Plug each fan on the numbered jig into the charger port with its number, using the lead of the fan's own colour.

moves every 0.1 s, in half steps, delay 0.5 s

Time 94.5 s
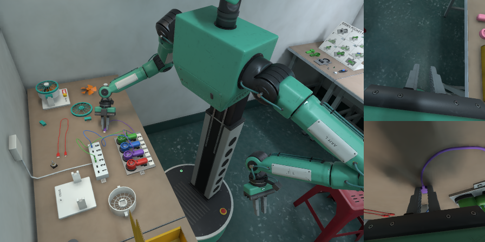C543 R407774517502582443600500503014e485691581 L593730376519584449407500464022e647635359

R525440491521470507500
R523442489521472507500
R525444489521472507500
R523442489521470509500
R523444487521470509500e461474510
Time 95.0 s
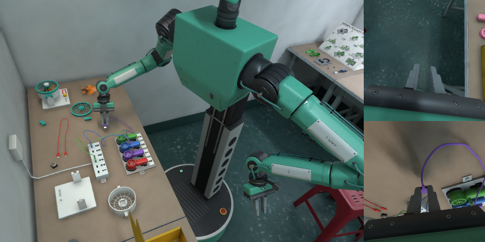C543 R410761517508590456598502521014e480684589 L593730376520584449407500464022e647635359

R522448484521472509500e458480503
R522458474520472511500e457488492
R520468464517470514500e454498484
R521478453517470516500e457508474
R519484449515472516500e459518464
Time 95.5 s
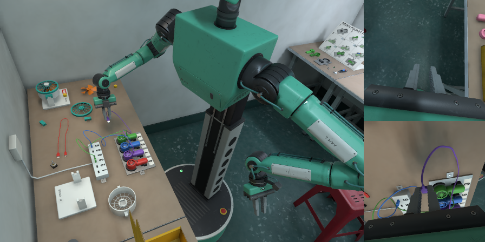C543 R416746514510597477589502546014e471675595 L593730376520584449407500464022e647635359

R518486445515472518500e462524457
R520488445515470518500e466530451
R521486443515470518500
R518486445515470518500
R516488444513472517500
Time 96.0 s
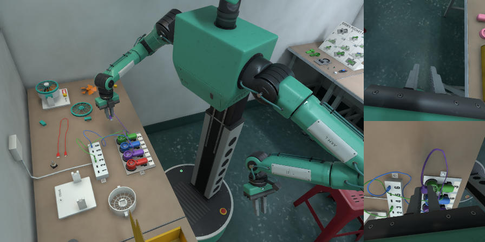C543 R421738505501600496574502568014e459675590 L593730376520584449407500464022e647635359

R515490444512472519500
R505496440510470521500
R495500438507470522500
R490504436505470522500
R487506438503472521500
